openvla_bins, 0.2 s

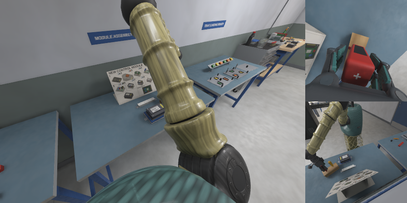R 173 -168 927, 0 74 67, 77 43 -47, 68. Base. Head -43 42. Camera 1514, 0 -74 -67

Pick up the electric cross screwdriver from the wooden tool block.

128 128 128 128 128 128 155 128 128 128 128 128
